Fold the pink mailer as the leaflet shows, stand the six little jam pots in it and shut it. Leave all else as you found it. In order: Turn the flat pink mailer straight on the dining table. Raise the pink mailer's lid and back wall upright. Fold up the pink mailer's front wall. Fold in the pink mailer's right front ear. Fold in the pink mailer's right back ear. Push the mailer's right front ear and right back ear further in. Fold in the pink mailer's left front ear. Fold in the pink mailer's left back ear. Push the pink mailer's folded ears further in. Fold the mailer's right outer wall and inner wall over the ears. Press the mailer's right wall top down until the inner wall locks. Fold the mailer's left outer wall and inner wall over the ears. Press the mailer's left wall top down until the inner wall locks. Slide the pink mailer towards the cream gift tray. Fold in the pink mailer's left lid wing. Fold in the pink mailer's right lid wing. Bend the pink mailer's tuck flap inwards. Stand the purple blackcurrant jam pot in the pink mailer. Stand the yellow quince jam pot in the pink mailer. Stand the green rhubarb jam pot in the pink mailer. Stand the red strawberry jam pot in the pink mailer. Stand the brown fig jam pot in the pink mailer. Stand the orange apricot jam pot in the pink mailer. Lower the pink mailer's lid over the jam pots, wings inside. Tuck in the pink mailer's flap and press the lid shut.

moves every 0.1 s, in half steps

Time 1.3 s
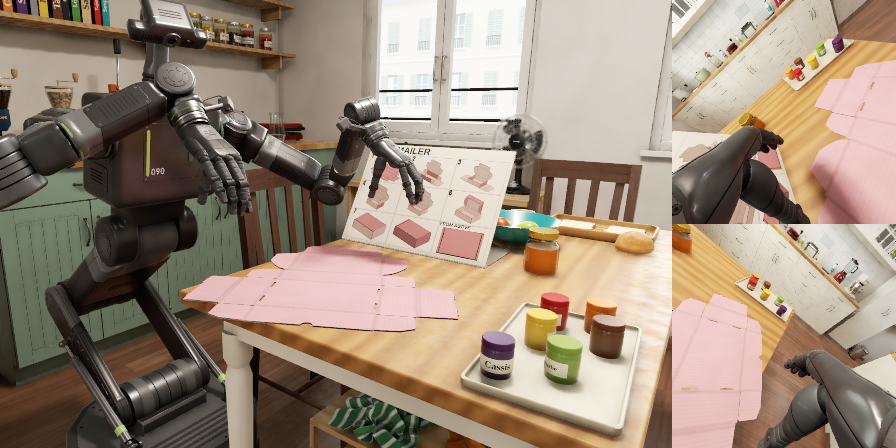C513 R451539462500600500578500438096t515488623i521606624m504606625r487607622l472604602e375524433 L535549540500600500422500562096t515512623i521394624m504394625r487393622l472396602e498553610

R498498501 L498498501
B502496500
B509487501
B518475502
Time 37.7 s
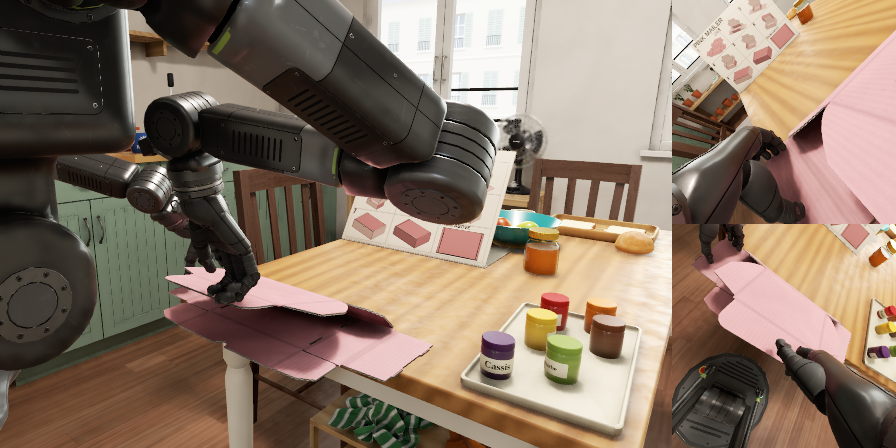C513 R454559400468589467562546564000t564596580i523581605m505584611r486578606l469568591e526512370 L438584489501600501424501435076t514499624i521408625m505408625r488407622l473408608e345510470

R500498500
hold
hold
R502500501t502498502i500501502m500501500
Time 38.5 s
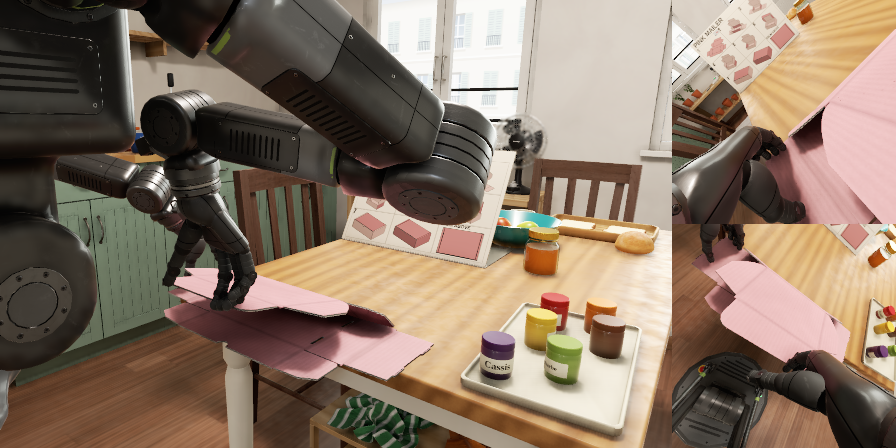C513 R454559399469589467562546564053t560530620i521599625m504595621r487593618l470583603e526513370 L438584489501600501424501435076t515499624i521408625m504408625r488407622l473408608e345510470

Rt452445511r500516506l502530500
Rt469472498i500503500m500509502l502514497
Rt488490497i500503499m500507500r500505501
Rm500507500r500503500
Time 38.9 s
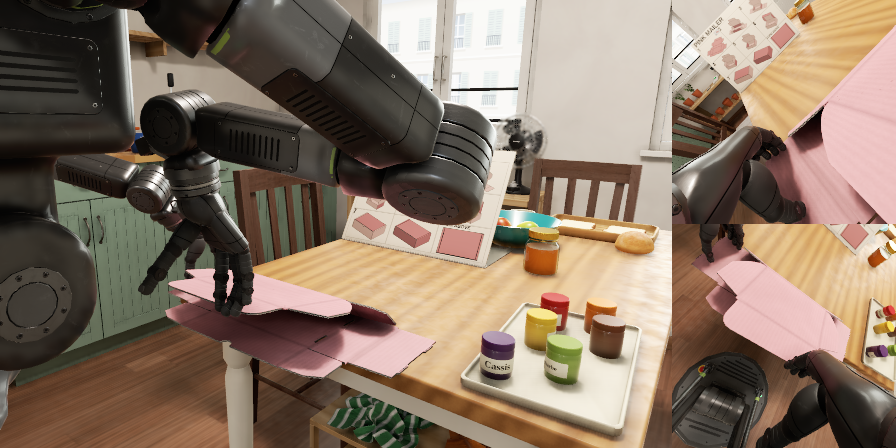C513 R454559399469589467562546564096t516488623i521605625m504604626r487606622l471604602e526513370 L438584489501600501424501435076t515498624i521408625m504408625r488407622l473408608e345510470

Rl501501500
Ri500501500m500506499
hold
Rm501506498
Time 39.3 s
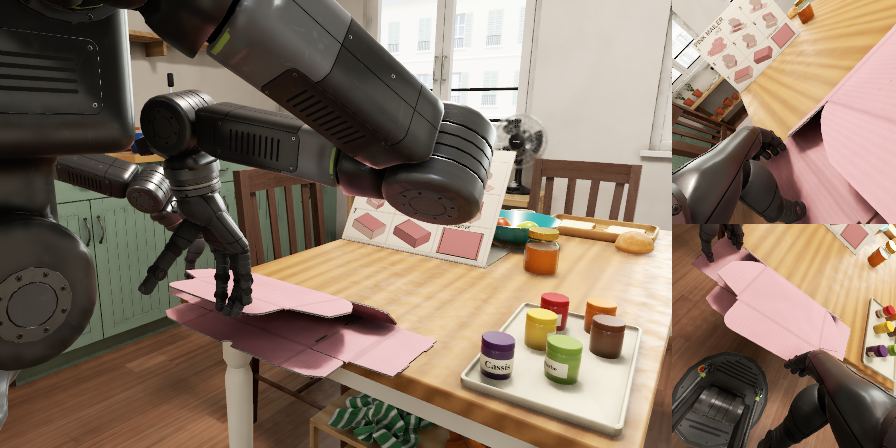C513 R454559399469589467562546564096t515487623i521605624m503606626r487607621l472605602e526513370 L438584489501600501424501435076t516498624i521408625m504408625r488407622l473408608e345510470

R499498498499500504500
R486496485493500508500
R473492471488500513500e500496506
R467490463485498514500m501501500e500490513
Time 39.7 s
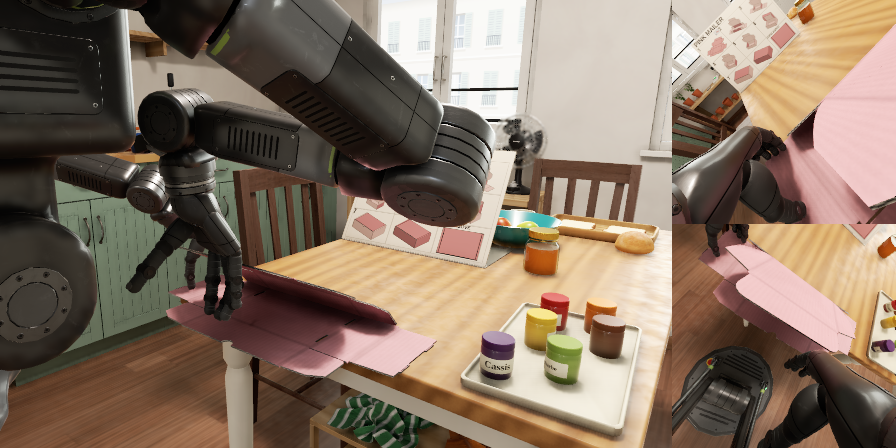C513 R450558396464585463560552561096t515488623i521605624m504611624r487607621l472605602e526513370 L438584489501600501424501435076t516499624i521408625m504408625r488407622l473408608e345510470

R472490469488500513500m500498500e502492509
R483494480491500508500m500496501
R494496492
hold
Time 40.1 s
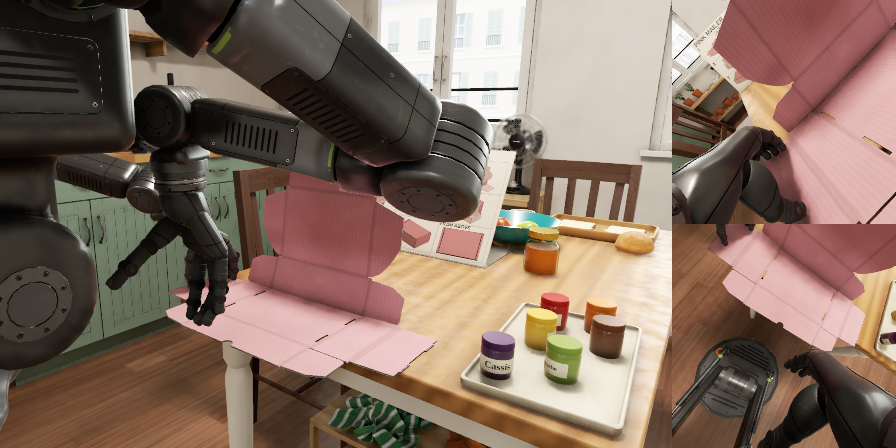C513 R447556392460582459557557558096t515487623i521605624m505607625r487607621l472605602e526512371 L438584489501600501424501435076t516499624i521408625m504408625r488407622l473408608e345510470

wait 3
R502500501
R503502503
hold
R502502501
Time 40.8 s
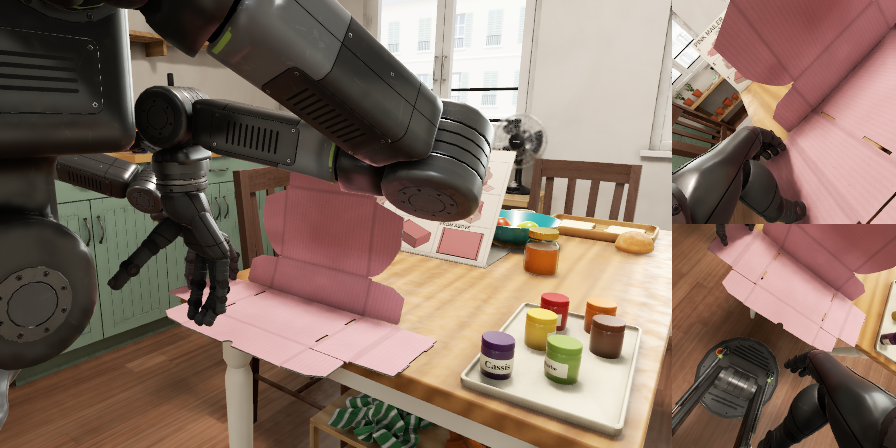C513 R447557392460582459557558559096t515487623i521605624m505607625r487607621l472605602e526512371 L438584489501600501424501435076t516499624i521408625m504408625r488407622l473408608e345510470

hold
hold
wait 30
R508506507514492496500t500505501i500496501m499498500r500498500l500499501 L493486488
R517512513526486491500t500510502i500492501m499493500r500493500l500495503 L490462478499504502500
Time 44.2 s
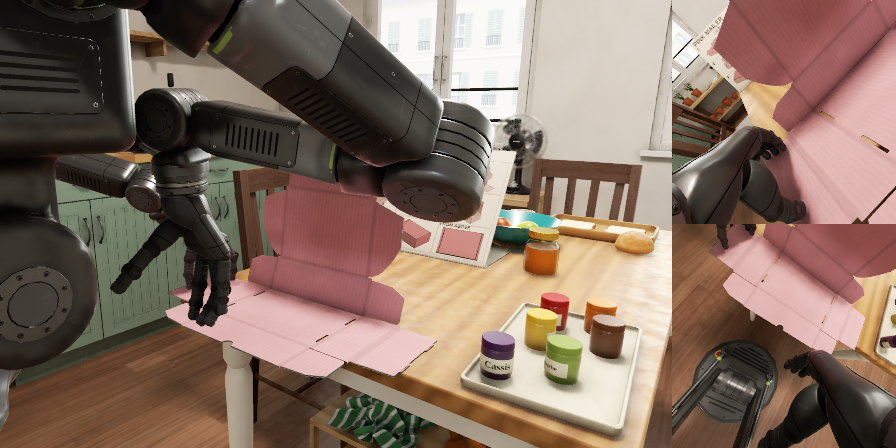C513 R448558393462584462556553563096t515490624i521602625m504606625r487605621l472604603e526512371 L437583488500600500424500435075t516498624i521408625m504408625r488407622l473408608e344510470

R520516516534482489500t500509501i500493501m500488500r500488500l500491505 L498444470500516500500t499501500i500499500
R521518514535482487500t500507500i500495500m500488500r500489500 L513446464500530500500
R521518513535480487500t500505500i500496500m500495500r500494500l500497502 L523464463500538500500
R521518513535482487500i500496500m500497500l500498501 L532478463500542500500m500499500
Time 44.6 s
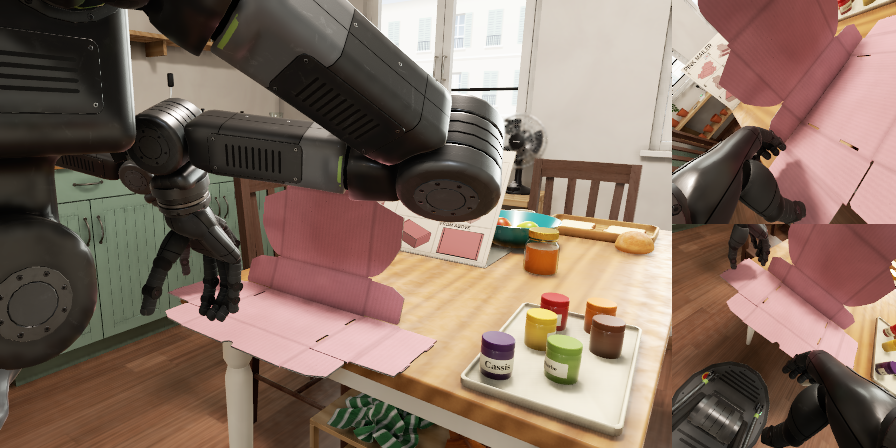C513 R452562397474594478551532580079t515500624i521594626m504594625r487593621l472596607e528511367 L439575482500600501413500450076t515498624i521408626m504408626r488407622l473408608e342505472

R521518513535482487500t500508501i500497501m500498500e515492477 L533488466500544500500
R521518513535482487500t500501500i500499500m500499500e515492477 L534492468498544499500
R523518515535480487500i500499500 L534494468498542499500
R521518514535480487500 L534494468500542500500
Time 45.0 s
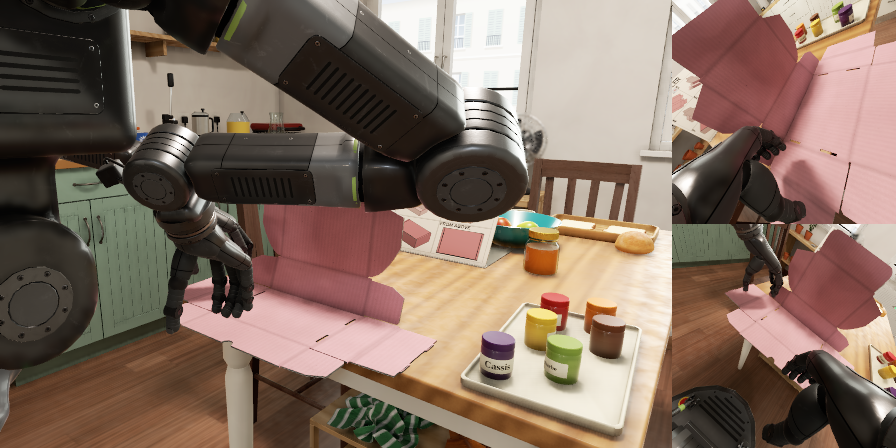C513 R457566401484599498541509591075t515502624i521592626m504592625r487593621l472595607e531510363 L446574475500600500403500478076t515499624i521408626m504407626r488407622l473407608e346503475

R521518514535482487500 L532494468500542500500
R521520513535482487500 L534496468500544500500
R521520513535482487500 L535500473500542500500
R521520513535482487500e509506440 L538502476500544500500
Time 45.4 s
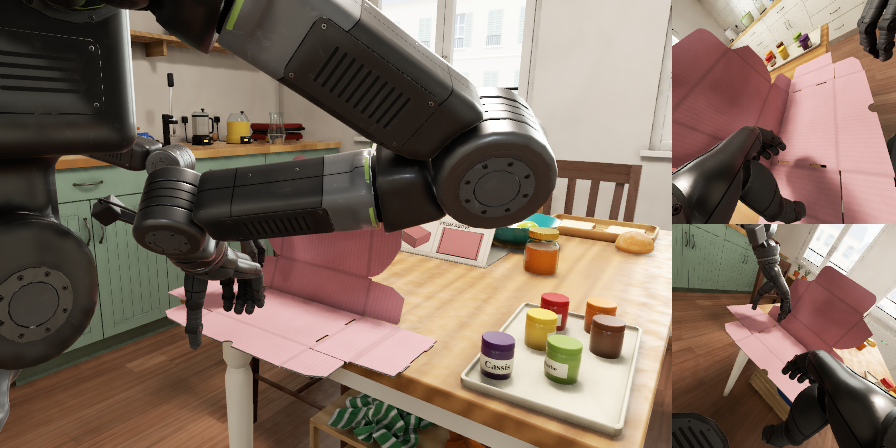C513 R461569404492598519530484594076t515502624i521592626m504592625r487593621l472595607e533509356 L452573470500600500400500506076t515499624i521408626m504407626r488407622l473407608e353501479

R521520514537482488500e506512429 L542506479500544500500
R523520513537482488500e503510426 L545510482500544500500
R523522513535480487500e501508434 L546516484500542500500
R523522515535480487500e498506441 L547518489500542500500
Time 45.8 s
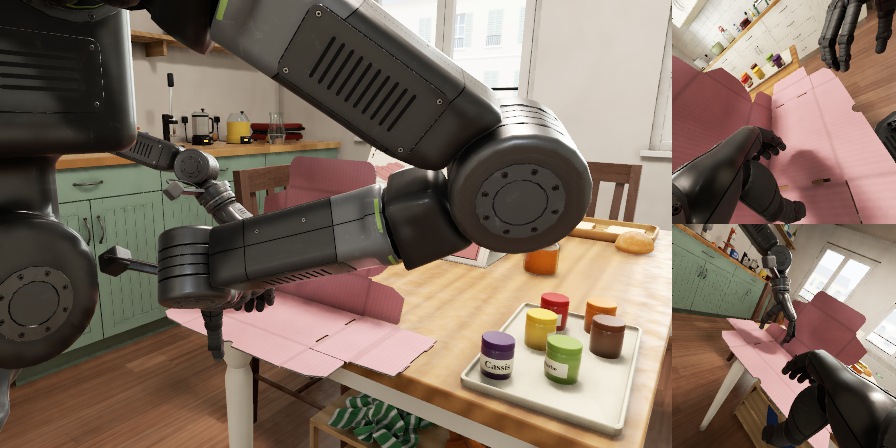C513 R465573408496591541515460591076t515502624i521592626m504592625r487593621l472595607e534511343 L461576467500600500406500534076t515499624i521408626m504407626r488407622l473407608e365500481

R522524517535480487500e496508455 L548520491500544500500
R524524517534482489500e494510465 L546520493500542500500
R525536522532482489500e490516476 L540526493500534500500
R525546528530484490500 L527530493500524500500
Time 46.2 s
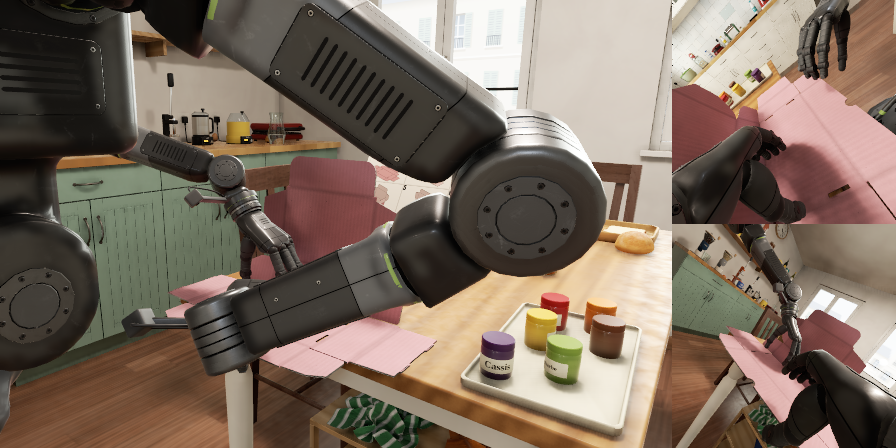C513 R470579412497580559500441581076t515502624i521592626m504592625r487593621l472595607e533513335 L469581465500600500418500557076t515499624i521408626m504407626r488407622l473407608e378504481

R520550533521490494500 L514538496500514500500
R514544531 L504538499
R507528519 L499524502
hold
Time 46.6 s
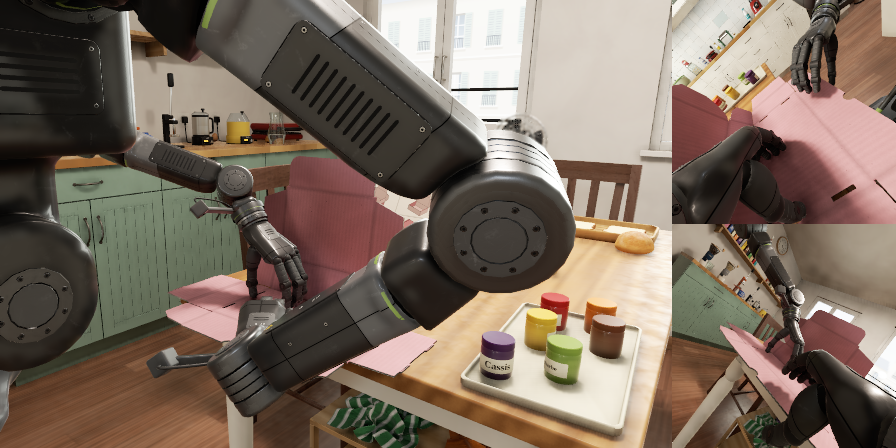C513 R473587417496576564497435576076t515502624i521592626m504592625r487593621l472595607e530517338 L471584465501600500420501561076t515499624i521408625m505409625r488407622l473407608e382508478

L493516502m499499501
R499498502 Lm498499501
Lm498498501
hold
Lt501500500
R499500504
hold
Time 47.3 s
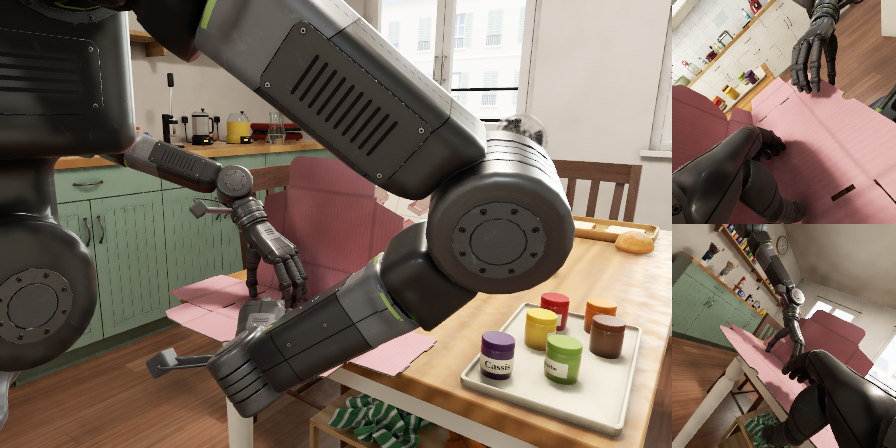C513 R473587417496576564497436576076t515502624i521592626m504592625r487593621l472595607e530517339 L471585465501600500421501561076t515499624i521407625m505409625r488407622l473407608e382508478

Li500501500m498497502
hold
Lt501499501
hold
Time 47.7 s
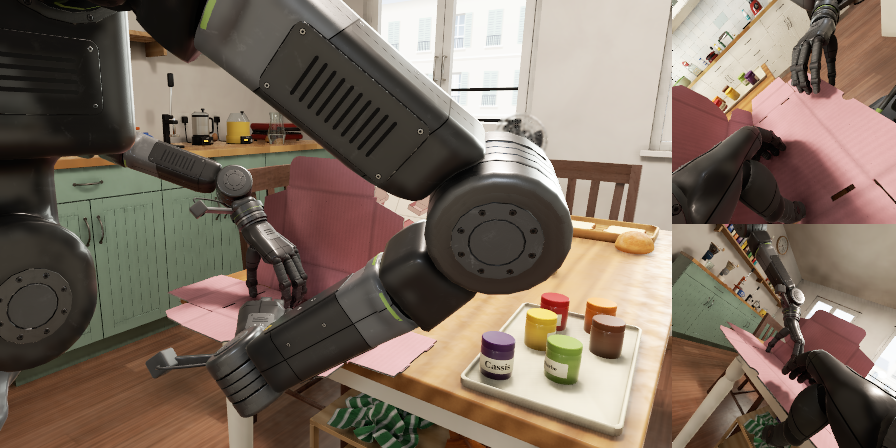C513 R473587417496576564497436576076t515502624i521592626m504592625r487593621l472595607e530517339 L471584465501600500421501561075t515499624i521408625m504409625r488407622l473407608e382508478

R505496510 Lm498496501
R516494523
R522486531
R521478529 Lt502500500m497496501
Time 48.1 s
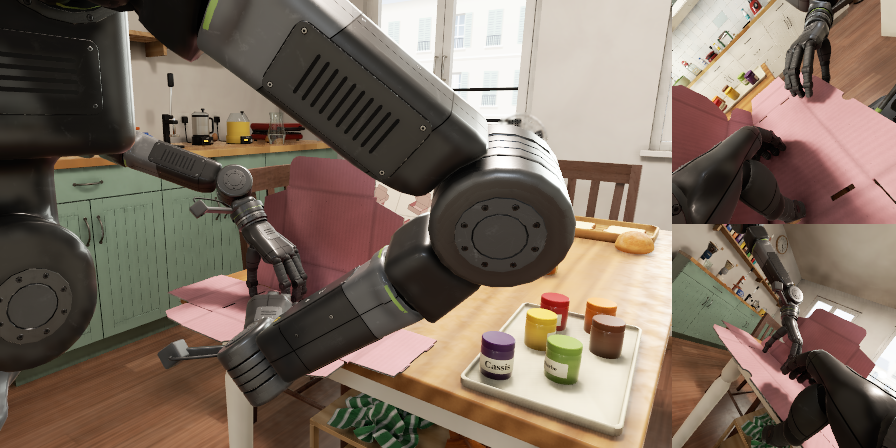C513 R475585421496576564497436576076t515502624i521592626m504592625r487593621l472595607e531516340 L471584465501600500421501561075t515498625i521408625m504408625r488407622l473407608e382508478

R515462521e517474505
R509452513
R509444513 Lt502501500
R511444518 Lm499496501
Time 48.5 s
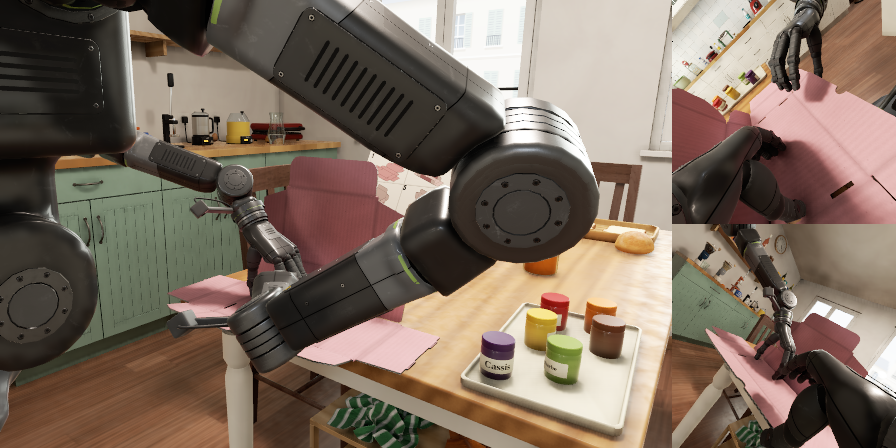C513 R477577424496577564497436577081t516497624i521592626m504592625r487593621l472595607e534512339 L471584465501600500420501561075t515498625i521408625m502407625r488407622l473407608e382508478

R519448528t499505501 Lm500496501
R523454536t499507501
R527462541t499509501e515472513 Lt500502499m501497501
R532472547t499510501e513474519
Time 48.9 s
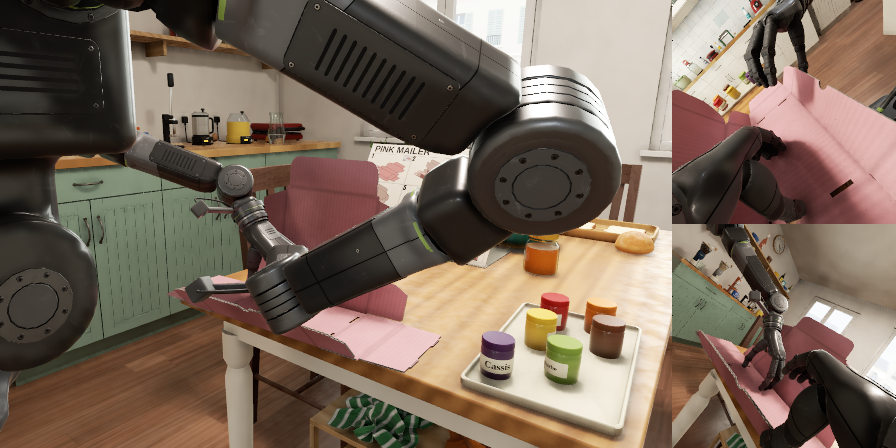C513 R482569429496577564497436577081t516496624i521592626m504592625r487593621l472595607e537506339 L471584465501600500420501560075t516497624i521408625m502407625r488407622l473407608e382507478

R533486549t498511501e510480522 Lt500503499m502497501
R537498552t498511501
R532506547t497512501 Lm503498501
R527512537t497511501
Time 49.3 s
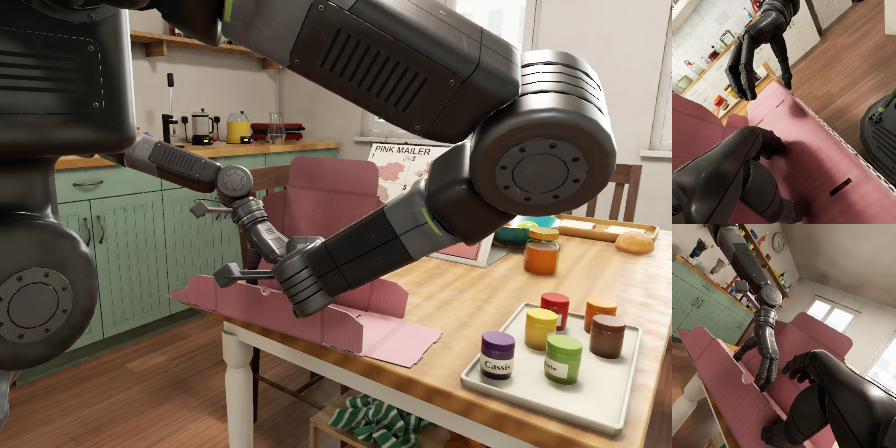C513 R488568437496577564497436577075t516502624i521592626m504592625r487593621l472595607e538504343 L471584465502600500420501560077t516498624i521408625m502406625r488407622l473407608e382508478

R519514527t497509501 Lt499502501m504499502
R511512518
R507508512t497504500 Lm503500501
Rt497503500 Lm503500501
